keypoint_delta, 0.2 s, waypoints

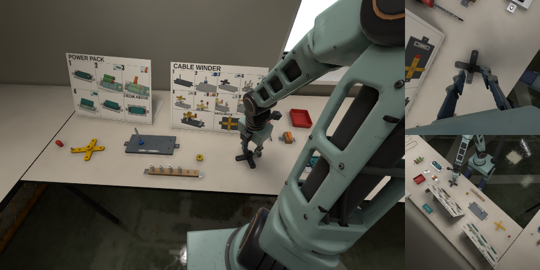R 193 561 402, 15 98 13, 63 1 -78, 44. Base. Camera 1427, 0 76 65, 100 0 0

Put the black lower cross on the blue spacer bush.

R503515505500499501500500501 B500500500
